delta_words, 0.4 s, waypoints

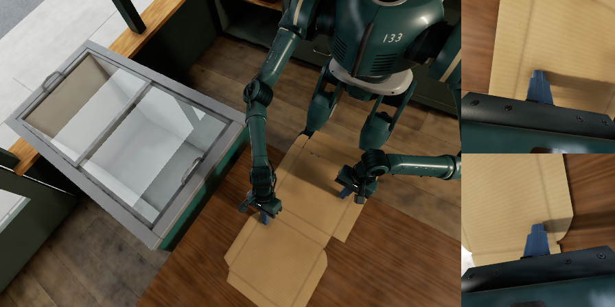R -76 962 198, -5 90 -44, -79 24 57, 0. L 192 963 275, -29 95 -14, -82 -17 55, 0. Base. Camera 1800, -18 88 43, 98 20 0

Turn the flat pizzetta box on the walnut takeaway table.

R left 2 up 8 tipaway 0 open 40 L right 1 up 6 away 3 tipaway 1 tipright 1 open 1 B500500500
